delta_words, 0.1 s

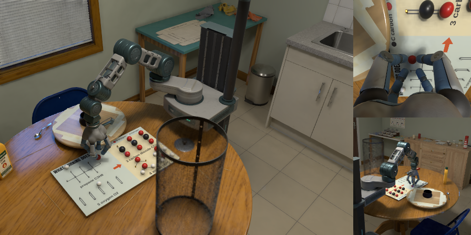R -326 1069 1119, 0 100 0, -4 0 -100, 36, tips 0 -28 158, 27 0 157, 0 27 157, -28 0 158. Base. Camera 1135, 3 60 80, 100 -5 0

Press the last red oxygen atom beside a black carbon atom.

R down 12 close 1t500500500i500500500m500500500r500500500 B500500500
